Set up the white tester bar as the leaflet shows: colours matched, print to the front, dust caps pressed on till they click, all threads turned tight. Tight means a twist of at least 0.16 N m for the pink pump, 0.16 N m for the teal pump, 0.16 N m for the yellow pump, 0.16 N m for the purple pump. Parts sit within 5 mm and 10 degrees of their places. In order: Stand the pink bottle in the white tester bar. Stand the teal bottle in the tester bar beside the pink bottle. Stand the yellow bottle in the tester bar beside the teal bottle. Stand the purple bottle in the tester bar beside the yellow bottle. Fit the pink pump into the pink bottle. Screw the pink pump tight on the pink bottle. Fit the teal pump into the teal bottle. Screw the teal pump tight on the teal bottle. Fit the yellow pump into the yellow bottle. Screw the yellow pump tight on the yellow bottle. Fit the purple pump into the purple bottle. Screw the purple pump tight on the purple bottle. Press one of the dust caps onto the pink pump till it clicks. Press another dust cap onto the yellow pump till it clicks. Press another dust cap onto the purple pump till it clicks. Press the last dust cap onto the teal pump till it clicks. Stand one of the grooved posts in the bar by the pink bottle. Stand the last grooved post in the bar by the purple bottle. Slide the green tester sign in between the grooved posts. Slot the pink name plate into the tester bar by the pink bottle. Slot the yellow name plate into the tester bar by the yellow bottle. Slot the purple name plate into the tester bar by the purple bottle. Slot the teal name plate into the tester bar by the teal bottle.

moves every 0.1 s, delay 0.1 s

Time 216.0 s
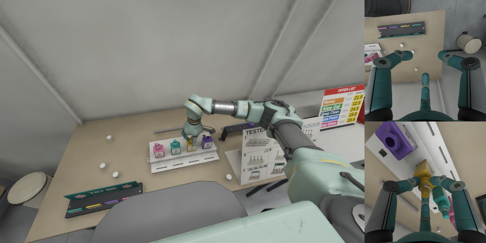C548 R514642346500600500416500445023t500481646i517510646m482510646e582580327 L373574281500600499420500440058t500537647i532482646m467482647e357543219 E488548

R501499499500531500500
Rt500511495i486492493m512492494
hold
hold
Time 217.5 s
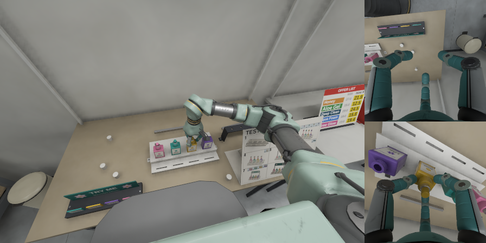C548 R514642346500600500401500487039t500473647i523514647m477514646e582584326 L373574281500600499420500440058t500537647i532482646m467482647e357543219 E488548

R501498500500484500500
R501498499500468500500
R501498499500453500500
R501498499500445501500
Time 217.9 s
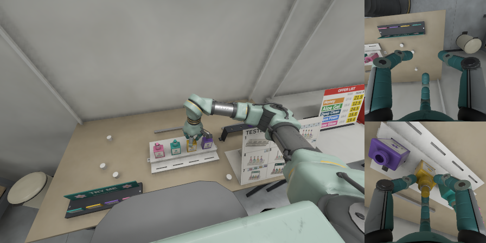C548 R514642346500600500407500463039t500472646i524514647m476514646e582582326 L373574281500600499420500440058t500537647i532482646m467482647e357543219 E488548

R501498500500442501500
R501499499500441500500
R501499499500440500500
R501499499500440500500
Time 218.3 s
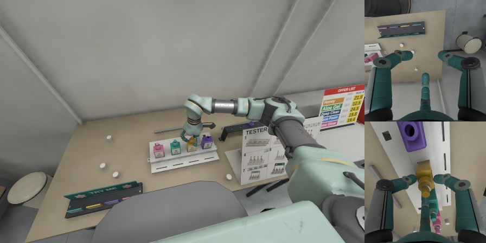C548 R514642346500600500457500410039t500472646i524514647m476514646e582576328 L373574281500600499420500440058t500537647i532482646m467482647e357543219 E488548

R501498499500440500500
R501498499500440500500
R501498499500440500500
R502499499500440501500
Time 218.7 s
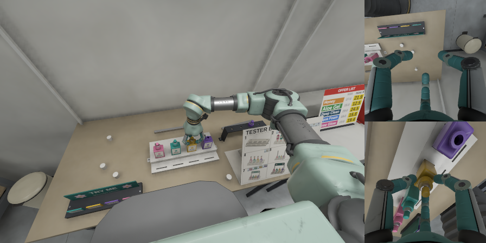C548 R514642346501600500533500405039t500472646i524514647m476514646e581569330 L373574281500600499420500440058t500537647i532482646m467482647e357543219 E488548

R502499499500440501500
R502499499500440500500
R501499499500440500500
R501499499500440500500
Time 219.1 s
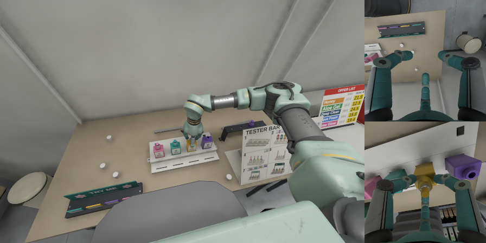C548 R514642346500600500589500455039t500472646i524514647m476514646e580563331 L373574281500600499420500440058t500537647i532482646m467482647e357543219 E488548

R501498499500441500500
R501498499500440500500
R501498500500440500500
R501499499500440500500
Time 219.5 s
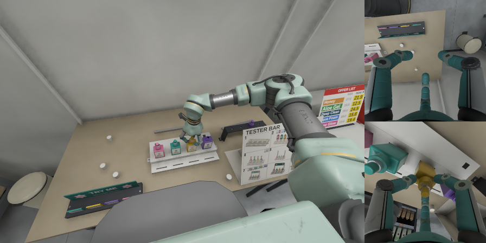C548 R514642346500600500595500530039t500472646i524514647m476514646e578558333 L373574281500600499420500440058t500537647i532482646m467482647e357543219 E488548

R501499499500440500500
R501499499500440500500
R501499499499440500500
R501499499500441500500
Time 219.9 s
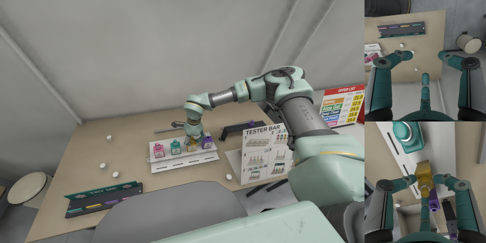C548 R514642346500600501548499588039t500472646i524514647m476514646e576553333 L373574281500600499420500440058t500537647i532482646m467482647e357543219 E488548

R501499499500446500500
R502498499500453500500
R502499499500470500500
hold
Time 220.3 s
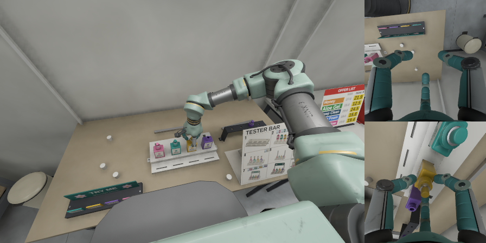C548 R514642346500600500483500599039t500472646i524514647m476514646e574549334 L373574281500600499420500440058t500537647i532482646m467482647e357543219 E488548

R501499499
hold
hold
Rt500504501i495497500m503498501
hold
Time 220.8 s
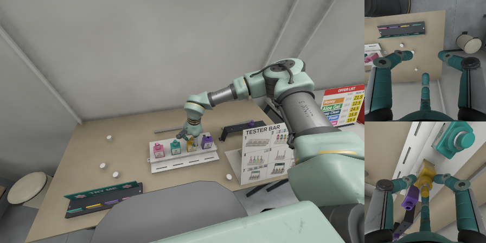C548 R514642346500600500478500597039t500472646i524514647m476514646e574548334 L373574281500600499420500440058t500537647i532482646m467482647e357543219 E488548

Rt500505500i495497500m504498500
Rt500506500i495497500m505497500
Rt500506500i495497500m505497500
Rt500501500i499499500m505497500
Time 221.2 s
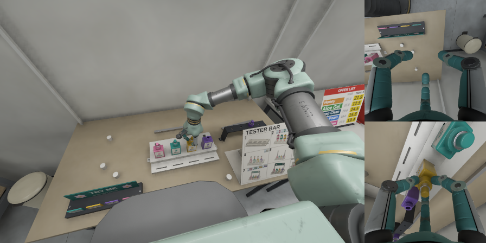C548 R514642346500600500478500597027t500478647i518511647m481511647e574548334 L373574281500600499420500440058t500537647i532482646m467482647e357543219 E488548

Rt500507497i492495496m507496496
Rt500517491i479487487m520489488
Rt500522489i474485483m524486484
hold
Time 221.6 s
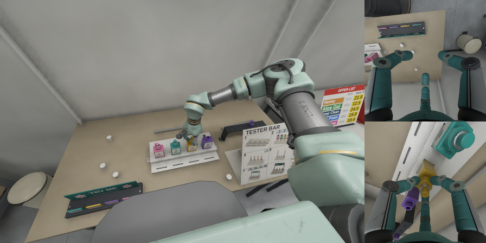C548 R514642346500600500478500597024t500480646i517510647m483510646e574548334 L373574281500600499420500440058t500537647i532482646m467482647e357543219 E488548

R501499499500508500500t500520490
R501499499500523500500t500519490
R501500499500540500500
R501500499500551500500
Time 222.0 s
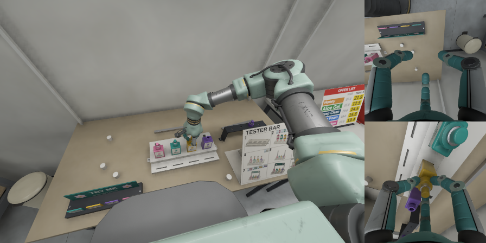C548 R514642346500600500495500600023t500481646i517509647m484510646e574549334 L373574281500600499420500440058t500537647i532482646m467482647e357543219 E488548

R501499499500557500500
R502500499500559500500
R502500499500560500500
R501499499501560500500t500522488i472485481m525484483
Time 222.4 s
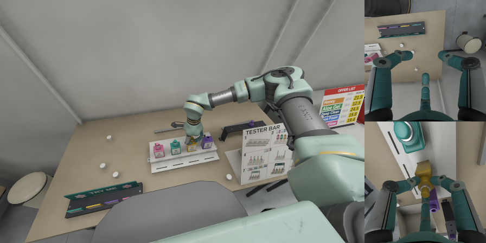C548 R514642346500600500562500578023t500481646i517509646m484510646e576553333 L373574281500600499420500440058t500537647i532482646m467482647e357543219 E488548

R501499499501560500500t500524487i469483478m527482480
R501499499500559500500t500526485i466482475m530481477
R501499499500559500500
R501499499500560500500t500524487i469483478m528482480
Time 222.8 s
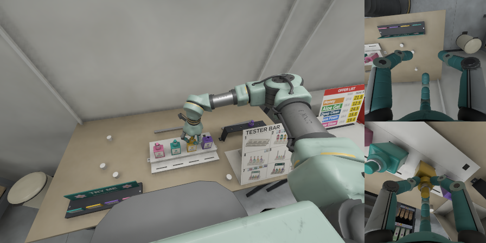C548 R514642346501600500599499513023t500481646i516510646m484510646e578558333 L373574281500600499420500440058t500537647i532482646m467482647e357543219 E488548

R501499499501560500500t500525486i468482477m529481479
R501499499501560500500t500526485i467481475m530481477
R501499499500559500500
R501499499500559501500
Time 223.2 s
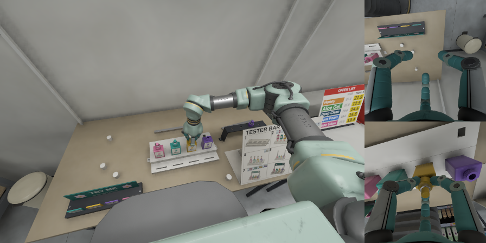C548 R514642346501600500581499441023t500481646i516510646m484510646e580563332 L373574281500600499420500440058t500537647i532482646m467482647e357543219 E488548

R501499499500559500500t500524487i469483478m528482480
R501500499500560500500t500525486i468482477m529481479
R501499499500560500500t500526485i467482475m530481477
R501499499501560500500
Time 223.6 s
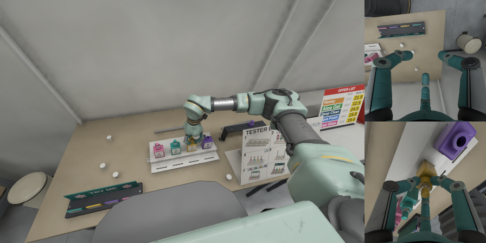C548 R514643346500600499517499402023t500481646i516510646m484510646e581569330 L373574281500600499420500440058t500537647i532482646m467482647e357543219 E488548

R501499499501559500500
R501499499500559500500
R501499499500557500500
R501499500500552500500t500524487i470483478m527482480
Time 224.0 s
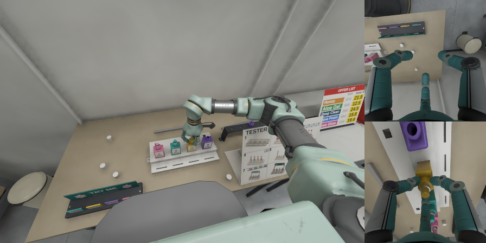C548 R514643346500600500445500417022t500481646i516510646m484510646e582575329 L373574281500600499420500440058t500537647i532482646m467482647e357543219 E488548

R501499499500541500500t500523488i470484480m526482482
R501499499500529500500t500524487i468485478m526481481
R501499499500520500500t500526485i464485474m527478478
R501499499501518500500m526477478
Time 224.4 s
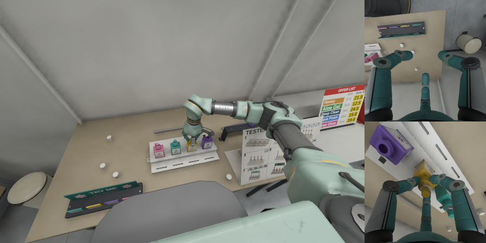C548 R514643346500600499413500450023t500481646i519507646m486512645e582580327 L373574281500600499420500440058t500537647i532482646m467482647e357543219 E488548

R501499499501518500500i463487475
R501499499500519501500t501526485m524476479
R501499499500518501500
R502499499500517500500t501526485i462489475m524475479
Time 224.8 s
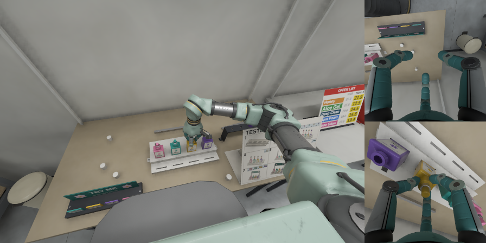C548 R514643346500600500404500474023t500481646i519506646m487513645e581582327 L373574281500600499420500440058t500537647i532482646m467482647e357543219 E488548

R501499499500513500500
R501499499t501526485i461490474m523473478
Rt501526485i461491474m522471478
hold
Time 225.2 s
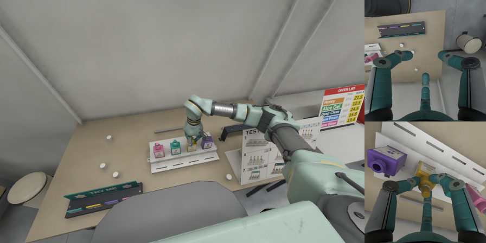C548 R514643346500600500401500486023t500481646i519505646m487514645e581583326 L373574281500600499420500440058t500537647i532482646m467482647e357543219 E488548

Rt501526485i460492474m521470478
Rt501526485i460493474m521469478
Rt501514494i477494489m512483491
Rt500501500i500499500m501500500
Rt500499500i501501500m499501500
Rt500498500i502502500m498501500
Rt500497499i502502499m497500499
Rt500493499i506506500m492502500
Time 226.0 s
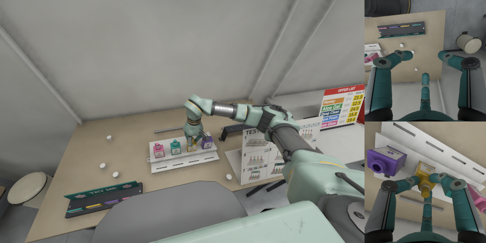C548 R514643346500600500401500487029t500478647i522506646m485516646e582584326 L373574281500600499420500440058t500537647i532482646m467482647e357543219 E488548

Rt500492499i505507500m490501500
Rt500495500i503506500m492500501
Ri501504500m495499501
Rt500500501
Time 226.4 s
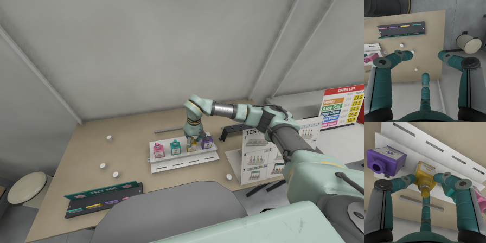C548 R514643346500600500401500487043t500470646i526513646m476516646e582584326 L373574281500600499420500440058t500537647i532482646m467482647e357543219 E488548

Rm499499500
Ri500501500
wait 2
R501493499t500499500i501501500m499500500
R501485499
R501473499
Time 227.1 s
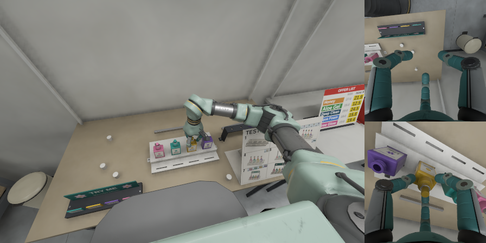C548 R514642346500600500401500487045t500470647i527515646m474515646e582583326 L373574281500600499420500440058t500537647i532482646m467482647e357543219 E488548

R502464499
R506462501500497500500
R512468503500494500500
R523478506500490500500
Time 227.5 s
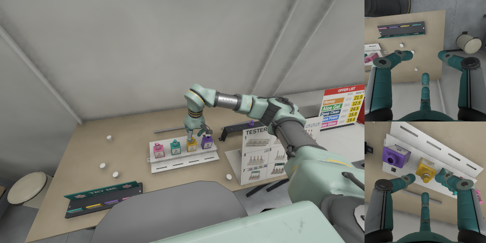C548 R515630346500600500401500486046t500469647i527515646m474515646e583576328 L373574281500600499420500440058t500537647i532482646m467482647e357543219 E488548

R533487510500487500500
R547494515500482500500
R557498519500476500500
R565499521500470500500
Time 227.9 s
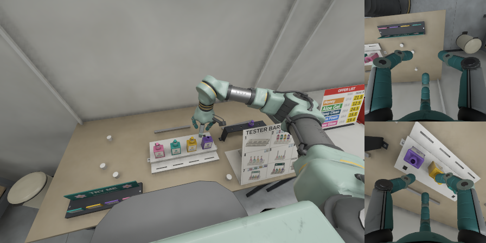C548 R528625351500600500406500467046t500469647i527516646m474515646e592570326 L373574281500600499420500440058t500537647i532482646m467482647e357543219 E488548

R567498522500466500500
R568499522500463500500
R568499523500461500500
R568499523500460500500
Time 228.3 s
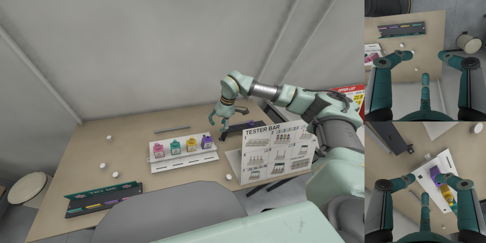C548 R552625359500600500428499430046t500469647i527516646m474515646e607564318 L373574281500600499420500440058t500537647i532482646m467482647e356543219 E488548

R567498523501460500500
R567499522501461500500
R567499522501463500500
R567499522500465499500
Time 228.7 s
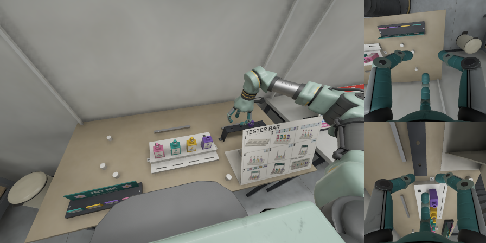C548 R577625368499600500471499404046t500469647i527516646m474515646e616559311 L373574281500600499420500440058t500537647i532482646m467482647e356543219 E488548

R565498521500468499500
R556500518500474499500
R545503514501480500500
R528513509501486500500
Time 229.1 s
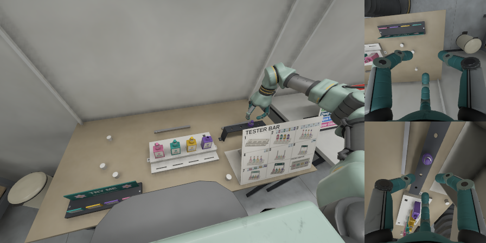C548 R599626376500600499508499400046t500469647i527516646m474515646e618557309 L373574281500600499420500440058t500537647i532482646m467482647e356543219 E488548

R515522504501489500500
R505526501
R501522499500497499500
R500513499
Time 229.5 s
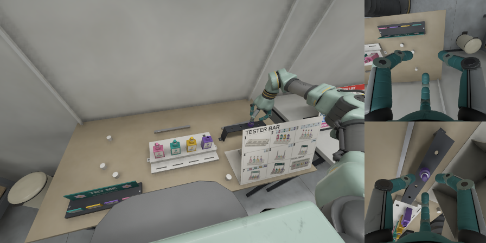C548 R605634378499600500521500402046t500469647i527516646m474515646e617560310 L373574281500600499420500440058t500537647i532482646m467482647e356543219 E488548

hold
hold
hold
R500499498
hold
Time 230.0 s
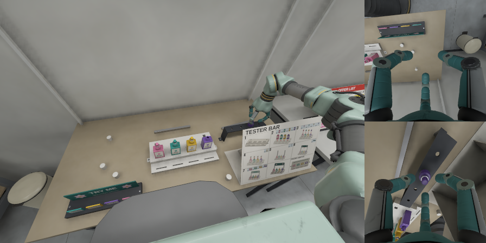C548 R605636378500600499521499402046t500469647i527516646m474515646e616562310 L373574281500600499420500440058t500537647i532482646m467482647e356543219 E488548

R499502499
R499507499
R498515498
R499521498501500500500
R499520499
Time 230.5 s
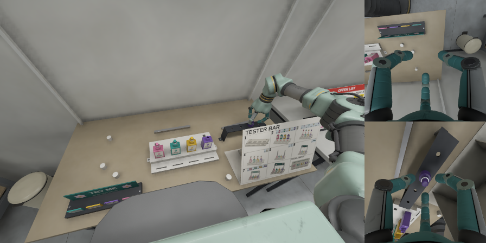C548 R605639378500600499521499402046t500469647i527516646m474515646e616563311 L373574281500600499420500440058t500537647i532482646m467482647e356543219 E488548

R500516499
R500509499
hold
hold
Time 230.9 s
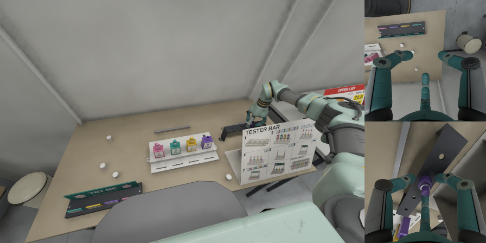C548 R605646378500600500521500402046t500469647i527516646m474515646e615567311 L373574281500600499420500440058t500537647i532482646m467482647e356543219 E488548

hold
Rt500505500i497498500m503498500
Ri496498500m504498500
Rt500506500i496498500m504498500
Rt500506500i496498500m504498500
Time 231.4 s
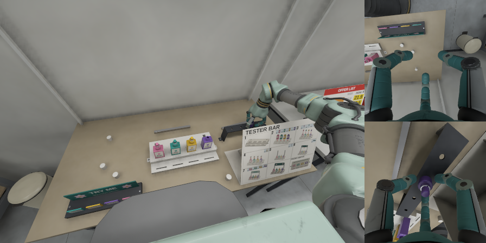C548 R605646378500600500521500402040t500473647i525514646m476514646e615567311 L373574281500600499420500440058t500537647i532482646m467482647e356543219 E488548

Rt500505500i496498500m504498500
Rt500505500i496498500m504498500
Rt500506500i496498500m504498500
Rt500503500i496498500m504498500
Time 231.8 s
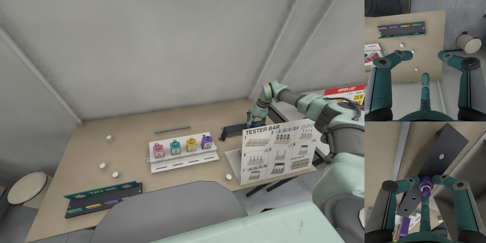C548 R605646378500600500521500402029t500479647i521512646m480511646e615567311 L373574281500600499420500440058t500537647i532482646m467482647e356543219 E488548

Rt500503498i497498498m503498498
Rt500508496i490494495m509494495
Rt500512494i485491492m515491492
Rt500513494i484490492m516491492
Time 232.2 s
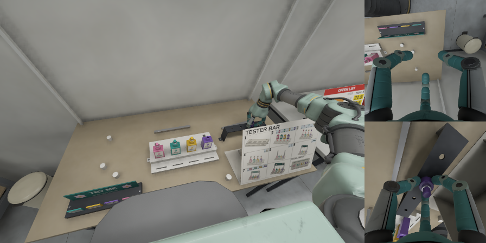C548 R605646378500600500521500402026t500481647i519512646m482511646e615567311 L373574281500600499420500440058t500537647i532482646m467482647e356543219 E488548

R500498499
R500493499
R500484499
R500469499m516493492
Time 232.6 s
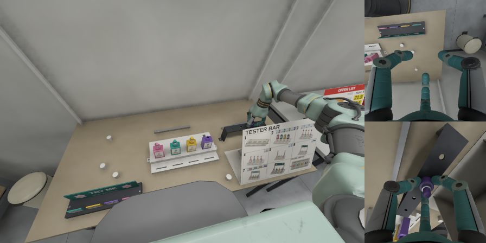C548 R605646378500600500521500402024t500482646i519511646m482510646e615566311 L373574281500600499420500440058t500537647i532482646m467482647e356543219 E488548

R500455499
R500443498
R500439498500499501500
R498445498500494501500
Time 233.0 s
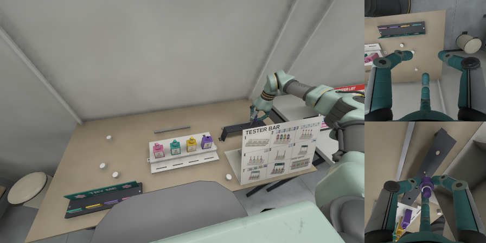C548 R605631378500600500521500402024t500482646i519511646m483510646e618559309 L373574281500600499420500440058t500537647i532482646m467482647e356543219 E488548

R495456497499488500500
R491467495499483500500
R486474494499480500500
R481481492500477500500
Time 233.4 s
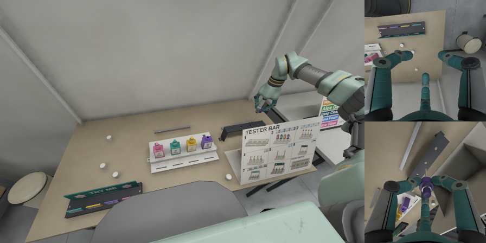C548 R604615378500600500530500405024t500482646i519511646m483510646e619551309 L373574281500600499420500440058t500537647i532482646m467482647e356543219 E488548

R476485489500474500500
R470491486500468500500
R464494484500461500500
R461498483500456500500
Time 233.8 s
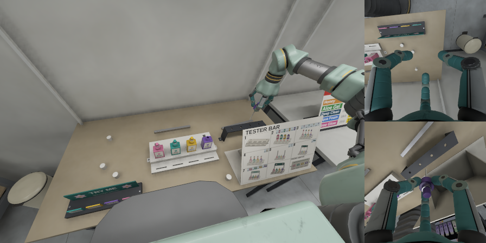C548 R595608374500600500562500422024t500482646i519511646m483510646e620548308 L373574281500600499420500440058t500537647i532482646m467482647e356543219 E488548

R461498483500454500500
R462499484500453500500
R462499484500453501500
R463499484499453501500
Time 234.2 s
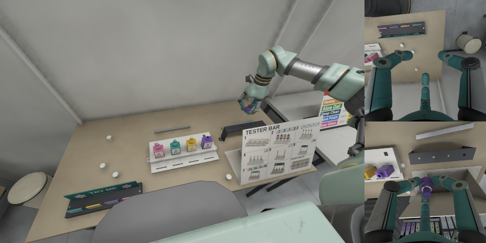C548 R580608368500600500595500469024t500482646i519511646m483510646e619547309 L373574281500600499420500440058t500537647i532482646m467482647e356543219 E488548

R464498484499453500500
R464498485500452500500
R464499485500452501500
R463499484500453501500i483491492
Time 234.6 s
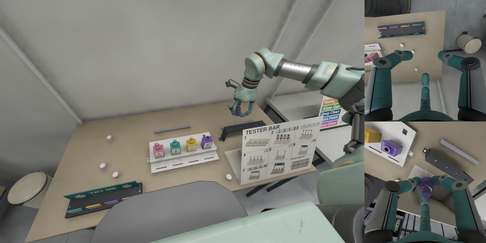C548 R566608363500600500596500529024t500482646i519511646m483510646e615545312 L373574281500600499420500440058t500537647i532482646m467482647e356543219 E488548

R462499483500453500500
R459498482500453500500
R457499481500453500500
R458499481499457501500
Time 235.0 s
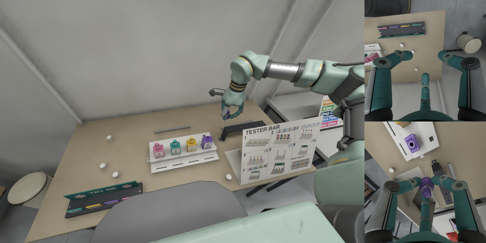C548 R552608357500600500561500579024t500483646i519511646m482510646e609543316 L373574281500600499420500440058t500537647i532482646m467482647e356543219 E488548

R461501483499463501500
R472508488500472500500
R483516492500479500500
R494521496500488500500t500511495m516494492
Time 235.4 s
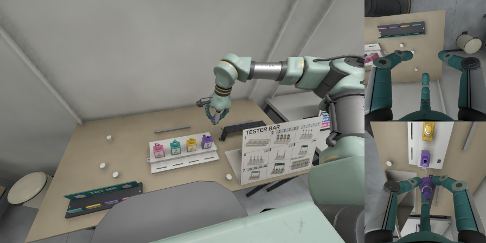C548 R537609351500600500516500599024t500483646i519511646m482510646e601541322 L373574281500600499420500440058t500537647i532482646m467482647e357543219 E488548

R500520498500495501500
R502514499500499501500
hold
hold
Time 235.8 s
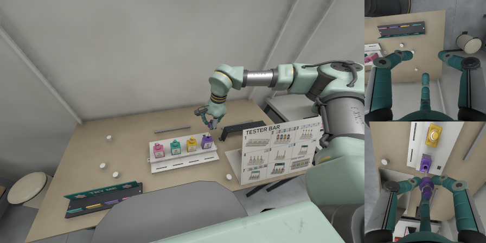C548 R536616350500600500505500600024t500482646i519511646m483511646e600545323 L373574281500600499420500440058t500537647i532482646m467482647e357543219 E488548

hold
R501500498501500501500
R502502497
R503505497
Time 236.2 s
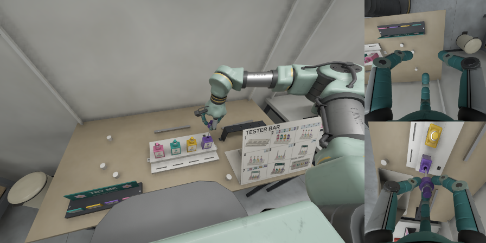C548 R536617350499600500505500600024t500482646i519511646m483511646e600545323 L373574281500600499420500440058t500537647i532482646m467482647e357543219 E488548

R502509498500500501500
R502520499
R501530499
R501539499
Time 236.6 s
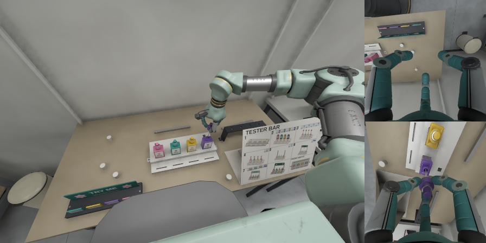C548 R536622350498600500505500600024t500482646i519511646m483511646e601548323 L373574281500600499420500440058t500537647i532482646m467482647e356543219 E488548

R501540499
R501533499
R501522498i482491491
R501510499
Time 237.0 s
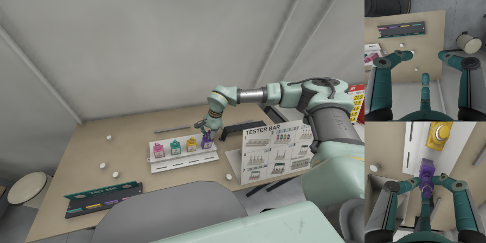C548 R536636350499600500505500600024t500482646i519511646m483511646e599556324 L373574281500600499420500440058t500537647i532482646m467482647e357543219 E488548

hold
hold
hold
R501500499
R501501499
